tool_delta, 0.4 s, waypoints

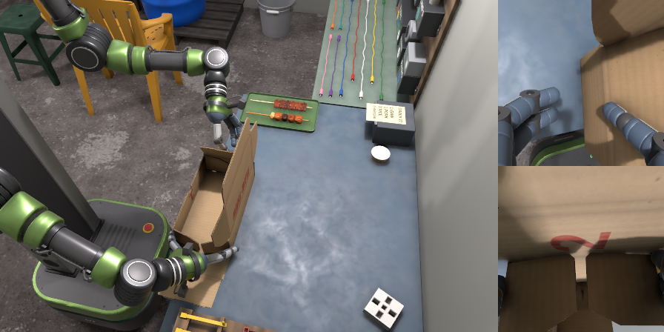R -152 881 437, 17 64 75, -98 1 21, 126, tips 0 -85 139, 12 78 144, -12 84 141. L -81 824 713, 27 84 -46, -37 -35 -86, 44, tips 0 31 145, 12 -30 147, -12 -30 146. Base. Camera 1684, -3 79 61, 100 4 0

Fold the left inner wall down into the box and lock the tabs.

R500500502500500500500t500501501i500501499m500498501 L509528486497499501498t500498501i500500500m500500500 B500500500
